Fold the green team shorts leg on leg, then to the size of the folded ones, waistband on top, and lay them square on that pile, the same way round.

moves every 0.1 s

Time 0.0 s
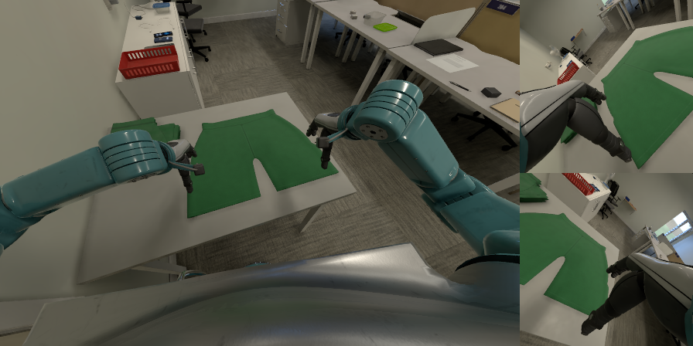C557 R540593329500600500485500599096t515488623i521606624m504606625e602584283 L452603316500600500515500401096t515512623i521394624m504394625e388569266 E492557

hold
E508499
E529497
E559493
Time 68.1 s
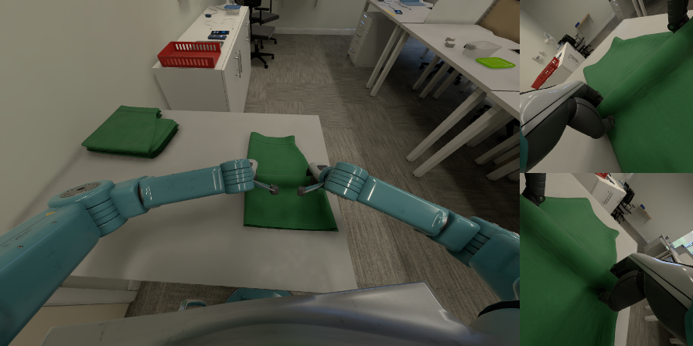C554 R543628326500600501505499600007t517542620i521562623m504567623e607588268 L493628329500600500495500400008t517458620i521437623m504434623e420579283 E494554

Rt499494502i499500500m500500501 Lt499506502i500501500m500499501
Rt498486503i500505501m500503501 Lt499514504i500495502m500497502
Rt498483504i500508502m500504502 Lt499517504i501492502m500495502
Rt499484503i501509502m500505502 Lt499515503i501492502m500495502
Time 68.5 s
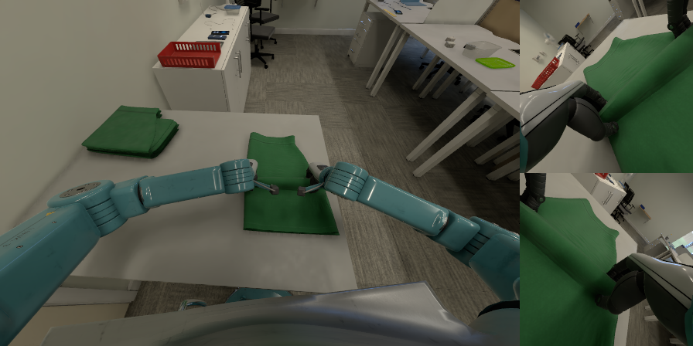C554 R543628326500600501505499600023t515530623i521566625m504569625e607588268 L493628329501600500495500400024t516472624i521434625m504432625e420579284 E494554

Rt499487502i501508501 Lt499512501i501492501m500495501
Rt500489501i501507501m500503501 Lt499509501i500493501m500496501
Ri500505501m500503501 Li500494501
Rt500499500i500502500m500501500 Lt500499500i500498500m500499500
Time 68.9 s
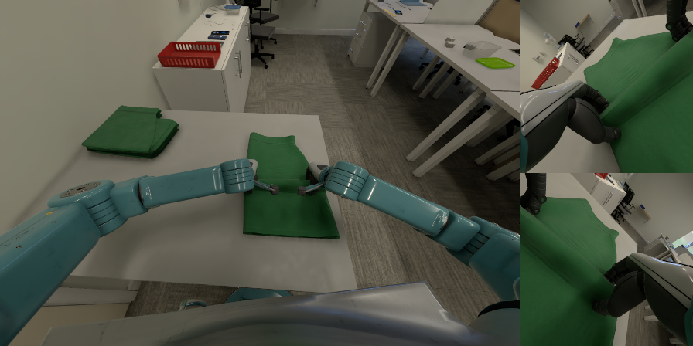C554 R543627326500600501505499600036t515520624i521572625m504572626e607588268 L493627329501600500495500400036t514480625i521429625m504428625e420579284 E494554

Rt501509499i500496499m500497499 Lt501490498i500504499m500502499
Rt502519496i499490498m500494498 Lt502482496i500509498m500505499
Rt503528492i499484496m500491497 Lt502475493i499514496m500507498
Rt503532488i499481494m500489497 Lt503472489i499518494m500509497
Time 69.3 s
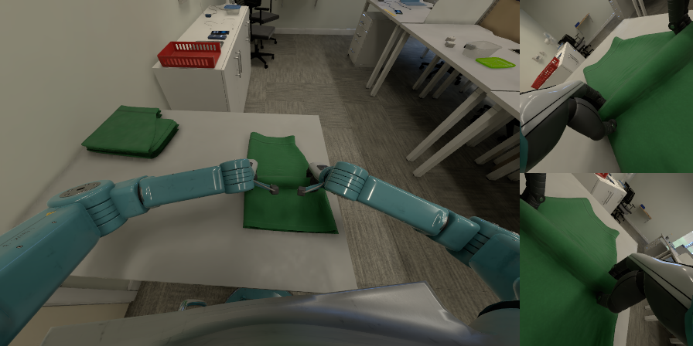C554 R543628326500600500505500600008t517540620i521561623m504565623e607588267 L493628329500600500495500400009t516461620i521438623m504435623e420579283 E494554

Rt502521491 Lt502478491i499516495m500508498
Rt501513495i500489497m500494499 Lt502485494i500513496
Rt500511496 Lt502486495m500505499
Ri500490497m500494499 Li500514496m500506499
Ri500489497m500493499
Rt500512496 Lt501485494m500507498
Rt501519492i499484495m501491497 Lt502481492i499517494m500508498
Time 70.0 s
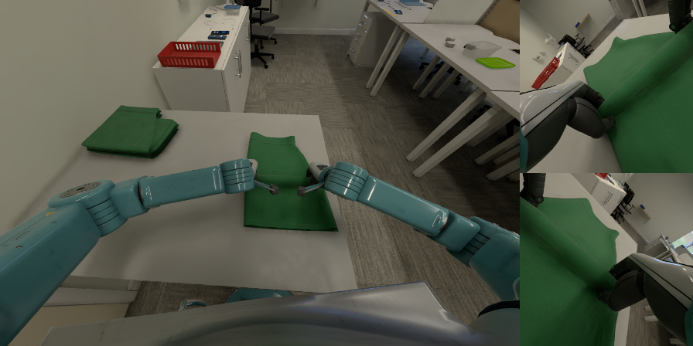C554 R543628326500600501505499600005t517541621i521560624m504562624e607588268 L493628329501600500495500400005t516459621i521440624m504438624e420579283 E494554

Rt501521491i499484494m501490497 Lt502480491i499518493m500508497
Rt502526486i499479491m501488495 Lt503474487i499522491m501511496
Rt502528486i499478491m500487495 Lt504472486i500523490m501512496
Rt502529484i498477489m500487494 Lt504472485i501524489m501512495
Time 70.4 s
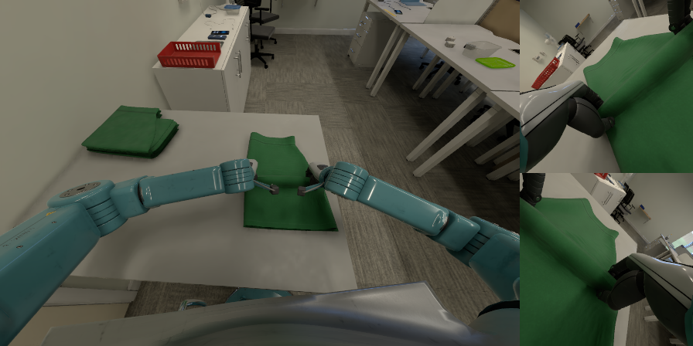C554 R543628326500600501505499600004t518541621i523559624m504560625e607588268 L493628329501600500495501400003t514458621i516440624m504440624e420579284 E494554

Rt502530484i497477490 Lt505471484
Ri497476489m501487494 Li504525489m500512495
hold
Rt504531483m501487494 Lt504470484
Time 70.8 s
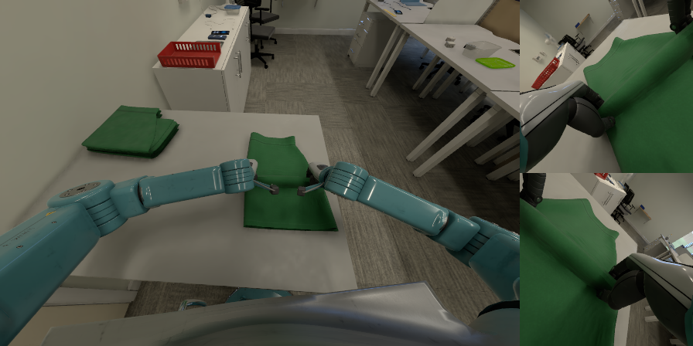C554 R543627326500600501505499600003t518541622i522560625m504560624e607588268 L493628329501600500495501400003t516458621i519440625m504441624e420579284 E494554

hold
Li501526488m501512495
Lt504469483
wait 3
R501501500 L500501500
R501498500e501496503 L500498500500500500500
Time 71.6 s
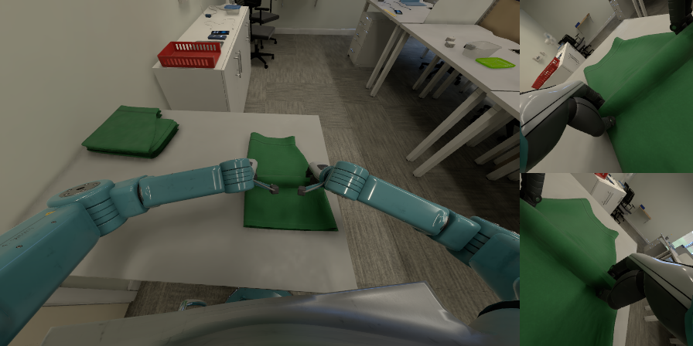C554 R543627326500600501505499600003t519542622i523560625m504560624e608588268 L493627329500600500495500400002t517458622i520440625m504442625e420579284 E494554

R500493501500500499500m500486494 L500493501501500500500
R500488502501500500500 L500488502i499527487m500512494
R500483503502500500500i496475488 L500484503501500500500e499490506
R500481503502500500500t502532482 L500481503502500500500t503468482
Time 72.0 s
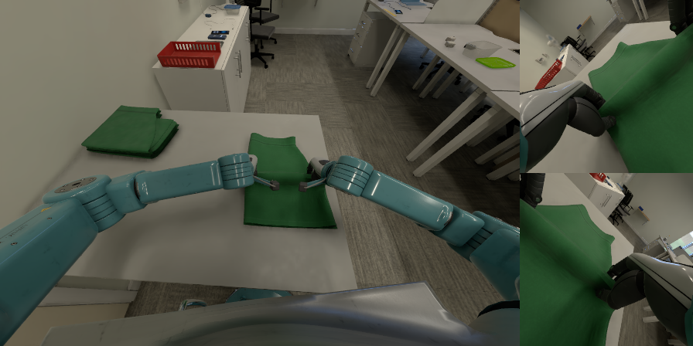C554 R543622327500600502505498600002t519541622i523559625m503558624e608586269 L493622329500600502495502400002t517458622i521441625m504443624e420577285 E494554

R500481504503500500500 L500480504503500500500
R500481504504500500500 L500481504503500500500
R500481505504500499500 L500482504504500500500t503468482
R500481505504500499500 L501481505504500500500
